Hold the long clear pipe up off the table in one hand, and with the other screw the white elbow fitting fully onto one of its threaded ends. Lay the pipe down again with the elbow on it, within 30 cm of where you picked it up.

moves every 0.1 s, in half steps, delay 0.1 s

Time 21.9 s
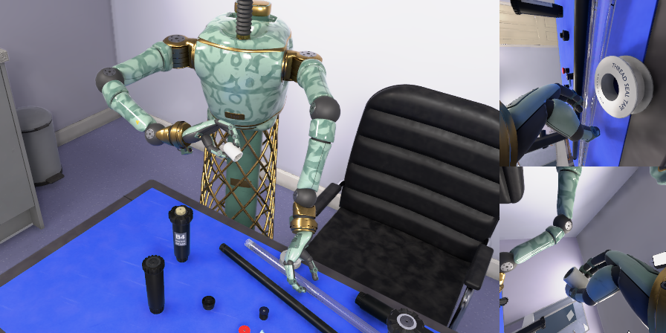C534 R492642480570528435556422527021t513522604i518555605m503557605e411630538 L541708441547574453571500571038t513487605i517436605m504436605e547628505

Lt500496500i500505500m500505500
Lt500495500i500506500m500505500
Lt500495500i501506500m500505500
Lt500495500i501507500m500505500
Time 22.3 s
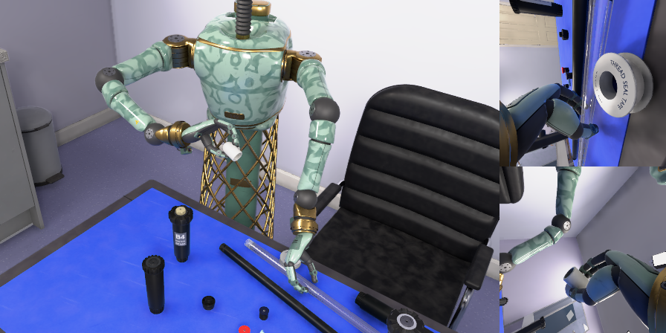C534 R492642480570528435556421527021t513522604i518555605m503557605e411630538 L540708440547574453571500571029t513482605i517439606m504442605e548628505

Lt500495500i501508499m500505500
Lt500495500i500509499m500505500
Lt500495500i500508499m499500500
Lt500500499i500505500m500499500
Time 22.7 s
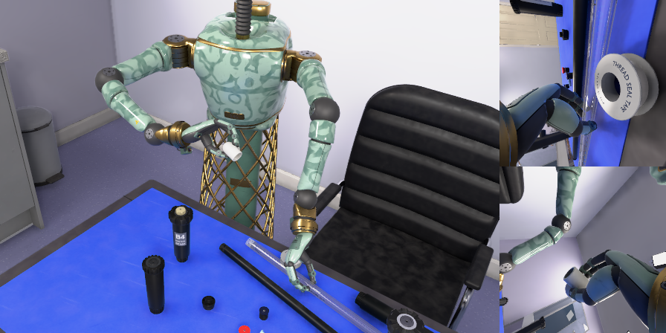C534 R492642480570528435556421527021t513522604i518555605m503557605e411630538 L540708440547574452571500571018t513477605i518446606m504447606e548628505

Lt500491497i500506498m500503498
Lt501483495i500511496m500507498
Lt502477492i499515494m500508497
Li499515494
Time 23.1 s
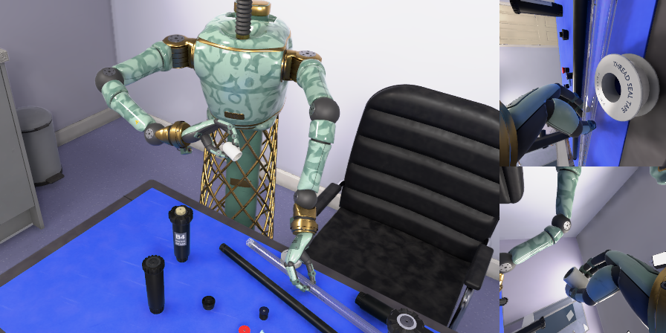C534 R492642480570528435556421527021t513522604i518555605m503557605e411630538 L540708440547574453571500571016t513476604i518447606m503448605e548628505

L502498504i499516494m501508497
L502484504496500496500
L502464502491500491500t502482494i500513495m500507498
Re504500496 L502442502487500487500t502485495i500511496m500505498e494462498
